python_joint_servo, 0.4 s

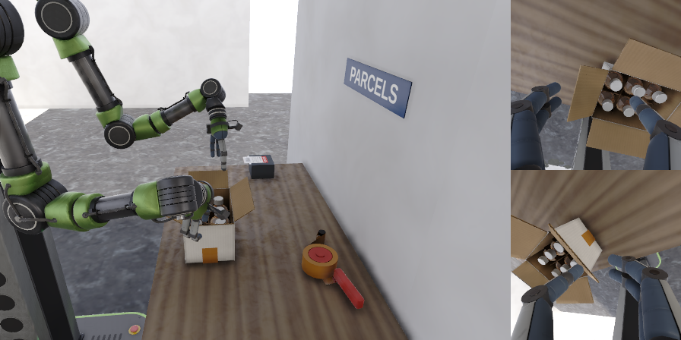R joints 18 -1 109 63 -96 121, 468 -186 219, 0 42 -91, -50 -79 -36, 35, tips 0 -27 145, 12 26 147, -12 26 146. L joints 2 12 107 41 -106 116, 531 169 250, 0 0 -100, 21 -98 0, 100, tips 0 59 146, 12 -58 147, -12 -58 147. Torso joints 739. Base. Camera 506 -950 744, 12 89 -43, 99 -12 3
right.servo_j([0.318, -0.014, 1.903, 1.101, -1.674, 2.114])
right.gripper.move(0.035)
right.move_thumb(0.000, -0.027, 0.145)
right.move_index(0.012, 0.026, 0.147)
right.move_middle(-0.012, 0.026, 0.146)
left.servo_j([0.039, 0.212, 1.865, 0.715, -1.848, 2.029])
left.gripper.move(0.100)
left.move_thumb(0.000, 0.059, 0.146)
left.move_index(0.012, -0.058, 0.147)
left.move_middle(-0.012, -0.058, 0.147)
torso.move(0.739)
base.move(0.000, 0.000, 0.000)

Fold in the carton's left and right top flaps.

right.move_index(0.012, 0.025, 0.147)
right.move_middle(-0.012, 0.025, 0.146)
left.servo_j([0.047, 0.189, 1.812, 0.704, -1.794, 1.972])
left.move_index(0.012, -0.058, 0.146)
